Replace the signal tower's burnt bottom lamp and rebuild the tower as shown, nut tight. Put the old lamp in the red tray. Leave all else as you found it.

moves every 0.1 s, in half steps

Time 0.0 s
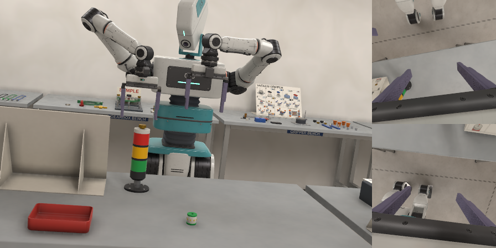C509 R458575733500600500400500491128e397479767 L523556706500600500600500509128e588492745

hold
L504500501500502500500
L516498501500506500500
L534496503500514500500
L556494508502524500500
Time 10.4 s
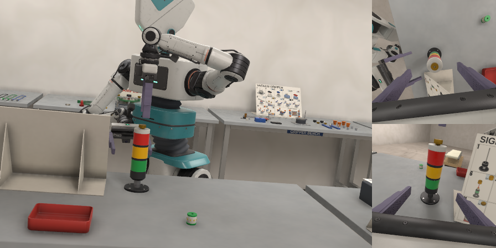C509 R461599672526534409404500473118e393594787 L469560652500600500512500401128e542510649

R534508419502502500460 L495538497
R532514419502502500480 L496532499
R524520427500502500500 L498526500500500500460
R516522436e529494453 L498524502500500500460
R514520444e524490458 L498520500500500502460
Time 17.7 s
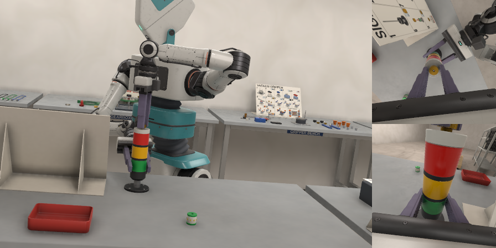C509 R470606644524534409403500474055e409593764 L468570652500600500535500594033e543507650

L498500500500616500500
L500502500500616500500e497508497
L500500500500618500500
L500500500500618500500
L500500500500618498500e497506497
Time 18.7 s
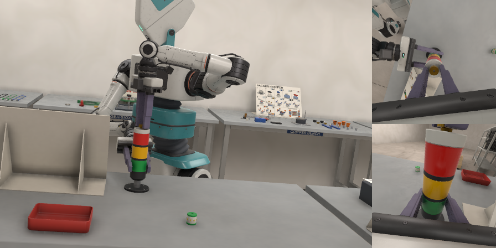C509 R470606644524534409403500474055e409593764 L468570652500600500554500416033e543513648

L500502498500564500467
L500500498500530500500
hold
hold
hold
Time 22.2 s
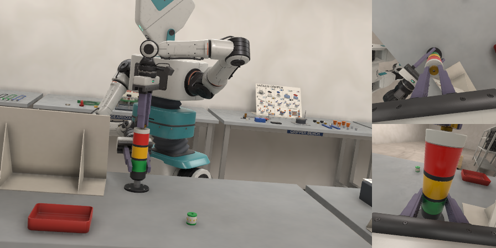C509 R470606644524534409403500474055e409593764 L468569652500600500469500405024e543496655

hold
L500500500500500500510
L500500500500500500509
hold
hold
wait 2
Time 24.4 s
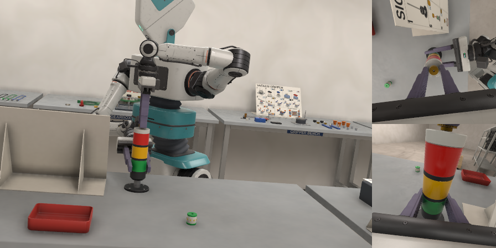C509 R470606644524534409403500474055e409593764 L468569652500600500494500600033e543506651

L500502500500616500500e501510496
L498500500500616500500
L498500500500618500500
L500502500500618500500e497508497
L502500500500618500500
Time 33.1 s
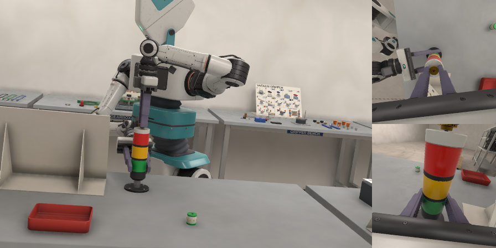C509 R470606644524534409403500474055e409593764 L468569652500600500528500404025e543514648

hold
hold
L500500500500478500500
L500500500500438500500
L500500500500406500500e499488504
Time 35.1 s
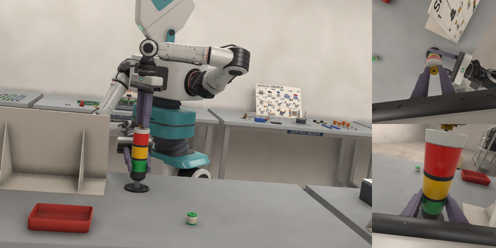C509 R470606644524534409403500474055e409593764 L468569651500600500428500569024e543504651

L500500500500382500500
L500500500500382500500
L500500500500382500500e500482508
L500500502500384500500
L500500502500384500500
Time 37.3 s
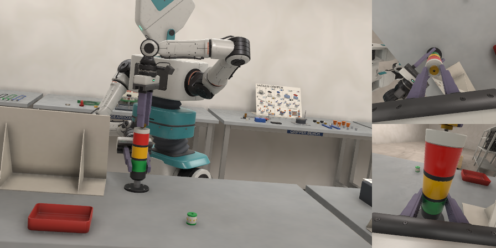C509 R470606644524534409403500474055e409593764 L469569652500600500469500405034e543496655

hold
hold
L498500500500510500500
L498500500500530500500
L500500500500560500500
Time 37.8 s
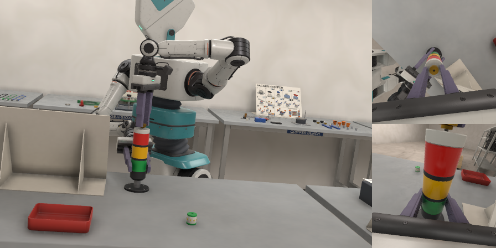C509 R470606644524534409403500474055e409593764 L468569652500600500454500411033e543496655

L502500500500590500500e501510494
L500500500500610500500
L498500500500616500500
L500502498500618500500
L500502498500618500500e501512496
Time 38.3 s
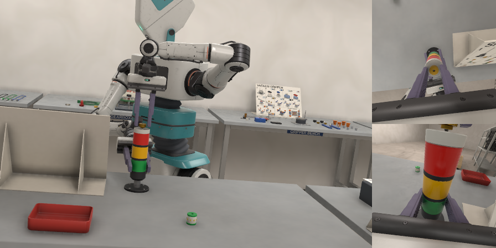C509 R470606644524534409403500474055e409593765 L468569652500600500400500496033e544501653

L500500500500618500500
L498498500500618500500
L500500500500616500500
L500502500500616500500e501510496
L500502500500618500500
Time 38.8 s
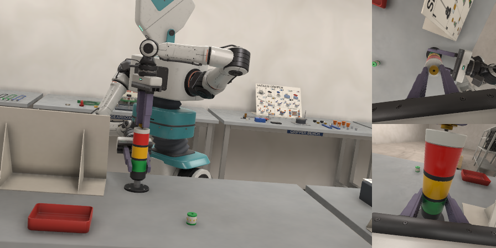C509 R470606644524534409403500474055e409593764 L468569652500600500443500582033e543504651

L500500500500618500500
L500500500502616500500e501510496
L500500498500616500500
L500500500500602500500
L500500500500574500500
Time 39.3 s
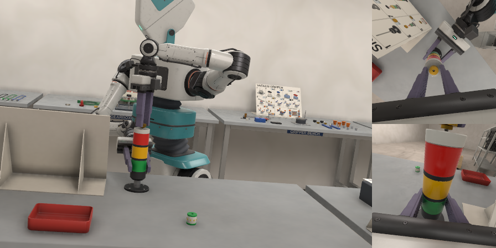C509 R470606644524534409403500474055e409593764 L468569652500600500546500589033e543508650

L500500500500542500467
L500500500500518500500
hold
hold
hold
hold
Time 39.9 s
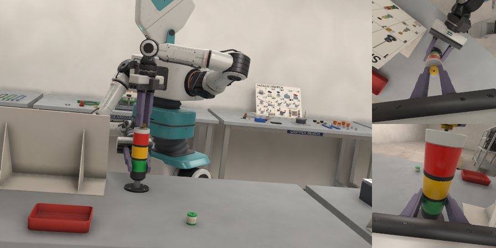C509 R470606644524534409403500474055e409593764 L468569652500600500562500578025e543509650

L500500500500488500500
L500500500500468500500e502492502
L500500500500440500500
L500500500500410500500
L500500500502390500500e501484506
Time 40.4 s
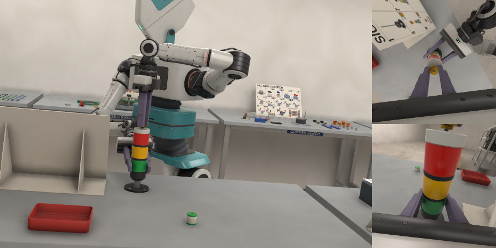C509 R470606644524534409403500474055e409593764 L468569652500600500522500597025e543507650

L500500500502382500500
L500500500500382500500
L500500500500382500500
L500500500500382500500e501486506
L500500500500384500500
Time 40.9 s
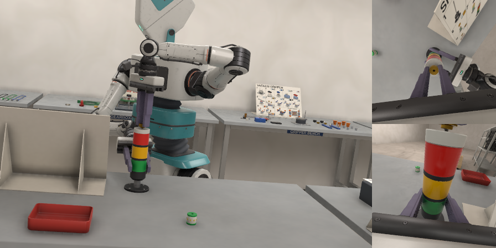C509 R470606644524534409403500474055e409593764 L468569652500600500422500562025e544503652

L500500500500384500500
L500498500500382500500e501484506
L500498500500382500500
L500496500500382500500e500478510
L500496500500382500500
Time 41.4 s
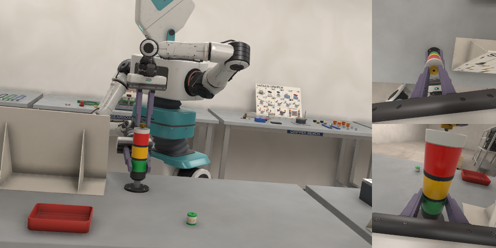C509 R470606644524534409403500474055e409593764 L468568652500600500410500457025e543499654

L500496500500382500500
L500498498500398500500
L500498498500428500500
L500500500500458500500e499488506
L500500500500482500500
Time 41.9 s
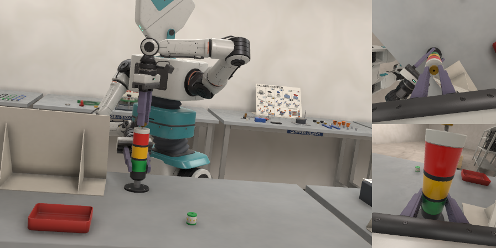C509 R470606644524534409403500474055e409593764 L468568652500600500468500405025e543495656

hold
hold
L500482500
L501466496500506500500
L503474476500528500500
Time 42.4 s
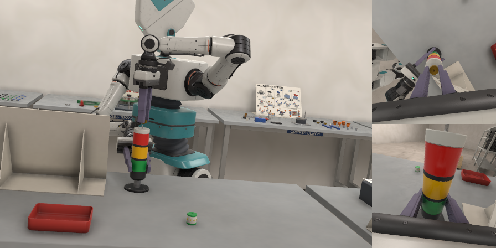C509 R470606644524534409403500474055e409593764 L469564651500600500468500405025e544494656

L506490454500552500500
L510502435500574500500
L512506425500588500500
L512512425500594500500e496522489
L510518426498596500500e496520491
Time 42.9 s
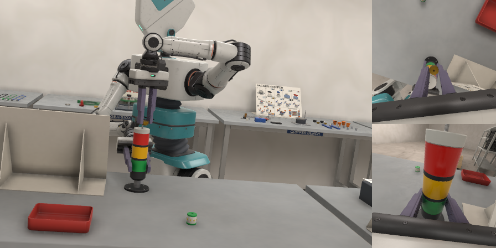C509 R470606644524534409403500474055e409593764 L471564634500600501414501448025e544500653

L510530435498596502500e496524489
L510544443498596502500
L508560453498596502500
L504572462498596500500
L502584472498596500500
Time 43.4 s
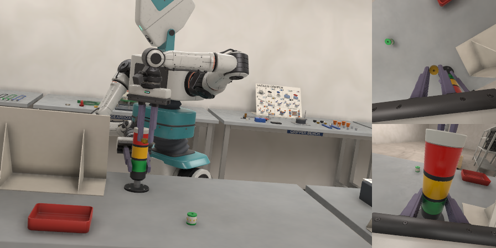C509 R470606644524534409403500474055e409593764 L474578620500600500407500537025e542509650

L502594480500596502500e496534489
L503602486500594502500
R500500500 L503604488500592502500
R502494500 L500604490500590500500
R502484500 L500598490500586500500
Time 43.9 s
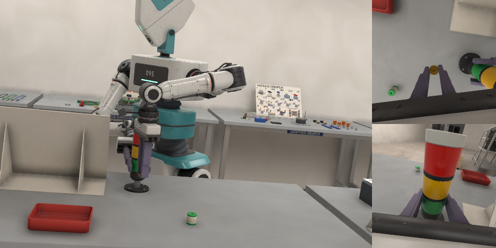C509 R470606644524534409403500474055e409593764 L474606615500600501470499595025e540520646

R502470498 L502580492498570502500
R502462498 L501558496500548502500
R502460500 L500540498500526500500
R502460500 L500530500500510500500e490506498
R502466500 L500524500
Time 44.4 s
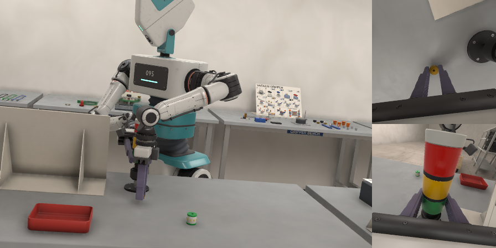C509 R470598644524534409403500474055e407590761 L475621614500600500509500600025e537526645

R502474502 L500520500500500500519
R500486500 L500512500
R500496500 L500504500
hold
hold
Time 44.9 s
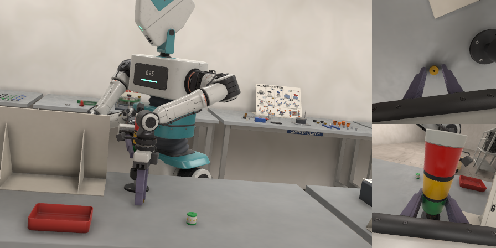C509 R471594644524534409403500474055e407589760 L475625614500600500509500600044e536527645

hold
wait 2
R500484500 L500476500
R498466500 L501452504499502504508
R500446500 L501434523503506515500
R500436500e488470473 L503428544508512528500
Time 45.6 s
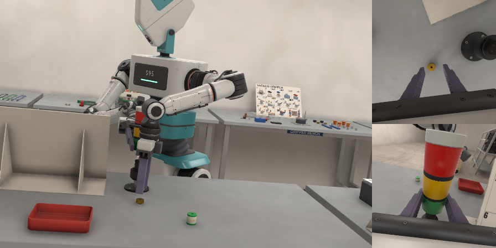C509 R470585644524534409403500474055e406587758 L475613618492600502513499599052e542524646

R502432500e488466471 L506430567513520544500
R500432500 L506436585517526555500
R500432500 L506438593520528560500
R500432502 L504442595520528560500
R497432505 L498454585517524553500
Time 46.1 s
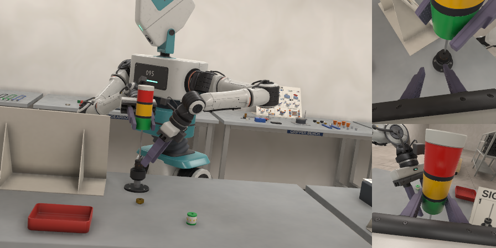C509 R470567644525534409403500474055e404578751 L476596641447582522537499593052e574531661

R493438515500498500500 L492472572513518542500
R483458541500494500500 L483498548509510524500
R471478567500492500500 L478518524
R464488580500490500500e437500552 L486516509502502500500
R464490582500488500500 L495506503
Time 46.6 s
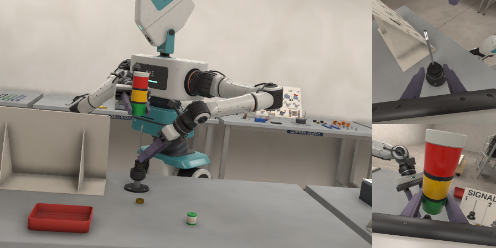C509 R463558660531534411405500467055e393575756 L472597650437572530544500590052e579533665

R469492575500490500500
R474494564502492500500
R482496545502492500500
R487496530
R493500515500498500500
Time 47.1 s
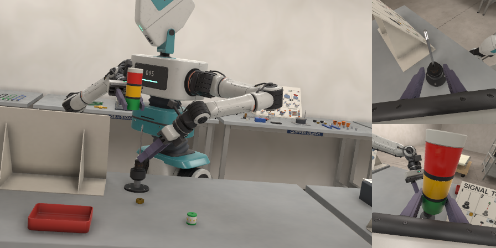C509 R458556673536534413408500461055e383574768 L472597650437572530543500590052e579533665

hold
R500500500
hold
L500502500
L493510505
L484518507
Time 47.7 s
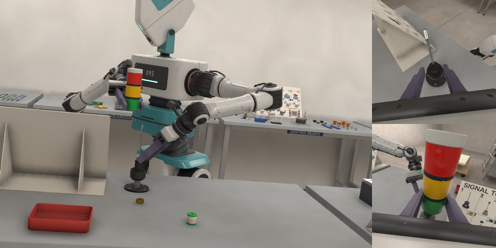C509 R458557673536534413408500461055e382574768 L471598650437572530543500590052e578533665

L479522510
L479524510
L481522510
L486518507
L493510505
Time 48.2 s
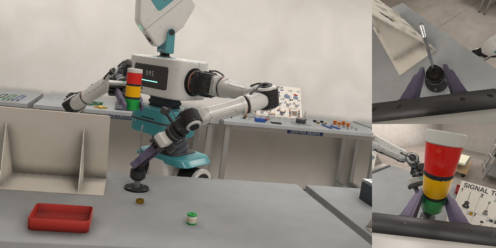C509 R458557673536534413408500461055e382574768 L466604652437572530544500590052e574533661

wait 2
L500500500500500500460
L500500500500500500460
L500500500500500500460
hold
L500498500500500500463
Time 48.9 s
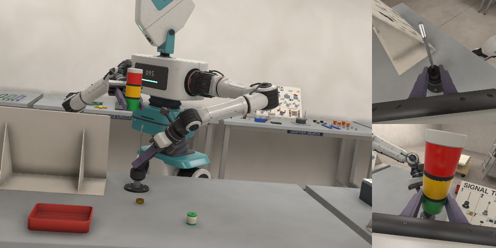C509 R458557673536534413408500461055e382574768 L466604652437572530543500590029e574533661

hold
L500496500
L500484500
L500470500
L500460500
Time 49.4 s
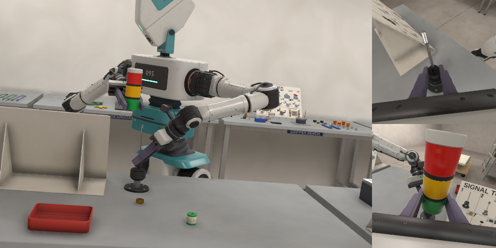C509 R458557673536534413408500461055e382574768 L466601652437572530543500590029e575532662

L500456500
L500460500
L500470500
L500484502
L500494502
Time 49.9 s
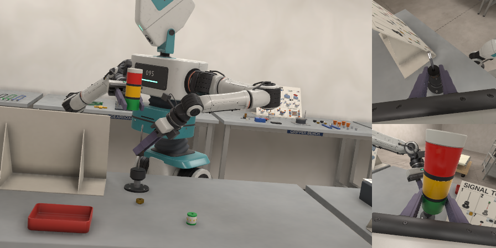C509 R458557673536534413408500461055e382574768 L466592652437572530543500590029e576532663

hold
hold
L500476500
L500450500
L500432500
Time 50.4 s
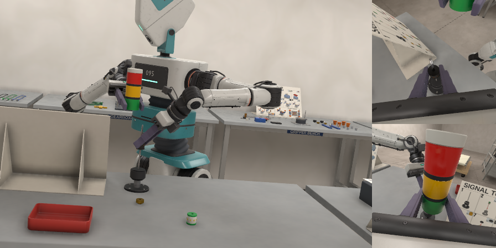C509 R458557673536534413408500461055e382574768 L466584653437572530543500590029e577532663

L500422500
L500416500
L498416498500498500500
L497422485500492500500
L495434466500482500500
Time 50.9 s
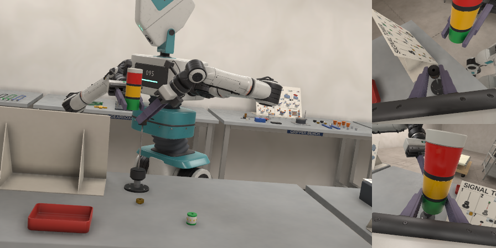C509 R458557673536534413408500461055e382574768 L466564652437572529541499591029e576529663

L490458426500460502500
L487486401500446500500
L480510387500442500500e493492496
L471528387498444500500e484488488
L464544394498450502500e473484484
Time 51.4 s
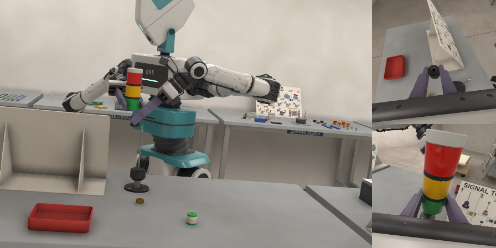C509 R458557673536534413408500461055e382574769 L461563623431572495492499600029e574527661

L460554401498456502500e464486476
L457556405498460500500
L457562409498462500500
L457562409498460500500
L457560409498458500500
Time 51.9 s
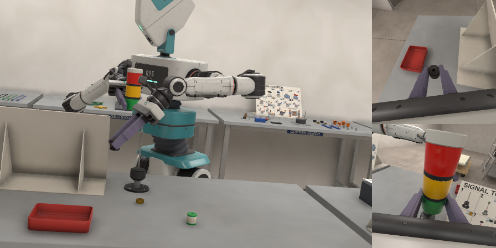C509 R458557673536534413408500461055e382574768 L450577599437572472459499591029e560523652

L454558410498458502500
L454556410498456502500
L455556408498456500500e391500474
L455556408498456500500e383504483
L457554409498454500500
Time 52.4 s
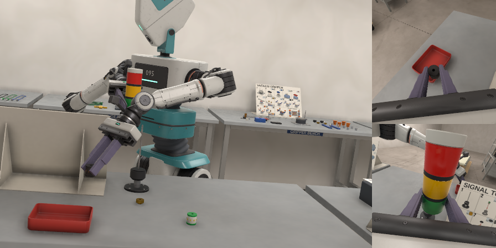C509 R458557673536534413408500461055e382574768 L437593572455572447423499564029e532523645

L458554413498456500500
L461554426498462500500
L470554442498470500500
L483550468496482499500
L494544489
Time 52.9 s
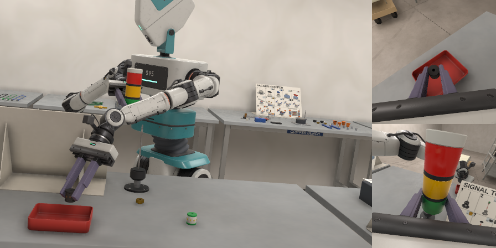C509 R458557673536534413408500461055e382574768 L429607556472572437409500541029e502536648

L500526498
L500510502500500500500
L500502502
hold
L500504500
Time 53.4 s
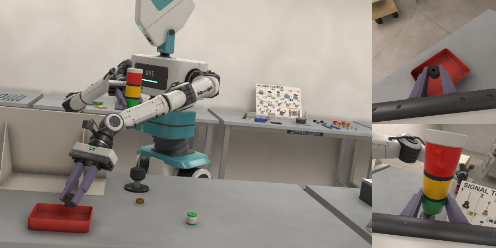C509 R458557673536534413408500461055e382574768 L429610556472572436409500541029e500539649

L503522503
L505540507
L505544505
L503540503
L502530502
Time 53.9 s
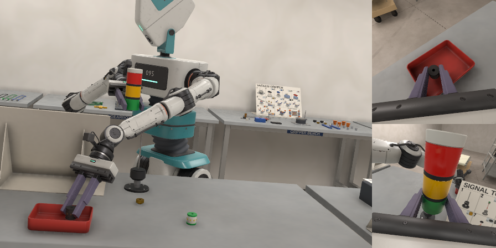C509 R458557673536534413408500461055e382574768 L430620557472572437409500541029e499544650

L498522502500500500513
L500512500
hold
hold
hold
hold
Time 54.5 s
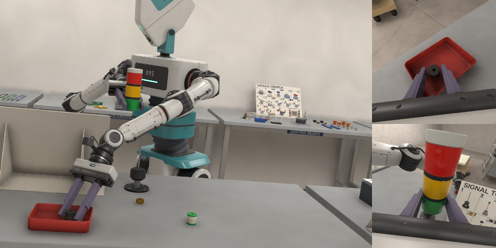C509 R458557673536534413408500461055e382574768 L430622557472572436409500541042e498546651

L500474500
L502448500500500500518
L521432505500504500500
L545434510500508500500
L575460512500514500500
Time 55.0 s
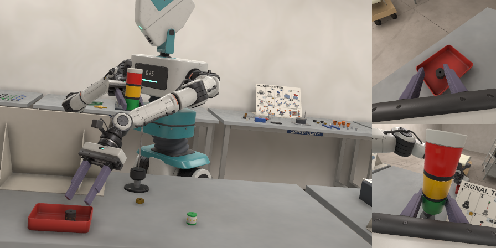C509 R458557673537534413408500461055e382574769 L437607559469571437410500544060e510535646

L598492519502518500500
L607504525502522500500e630476498
L606502529502522500500
L605498533502522500500
L605496533502522500500
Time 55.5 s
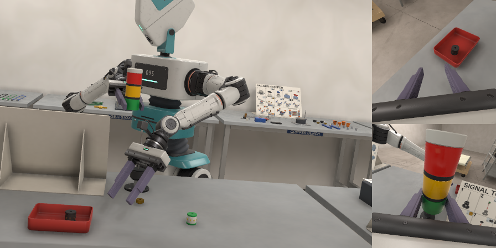C509 R458557673537534413408500461055e382574769 L466607566458572445421500561060e545529646

L605496535500522498500
L604496537500522498500
L605498535502520500500
L607504536502516500500
L607510534500514500500
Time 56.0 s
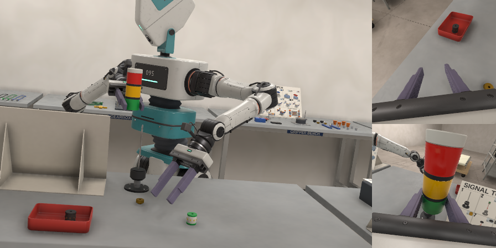C509 R458557673537534413408500461055e382574769 L495607576449572453432500574060e573532660

L605512533500512500500
L602516530500510500500
L592516526500510500500e544518553
L571512520500508500500e532518540
L546508514
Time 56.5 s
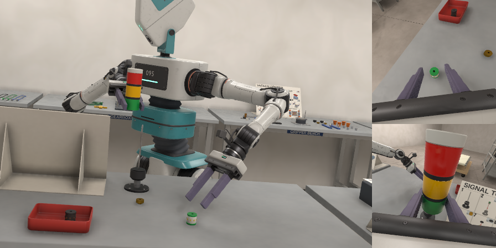C509 R458557673536534413408500461055e382574768 L518610583445571457439500579060e587536675

L525506508500502498500
hold
hold
L500500500
L500504500
L493520496
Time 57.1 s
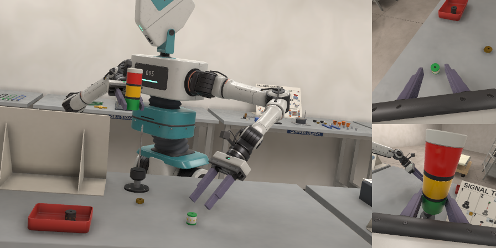C509 R458557673536534413408500461055e382574768 L520611584445572457439500579060e589537676

L483534492
L480540487502500500500
L481540486
L483534486
L484526488
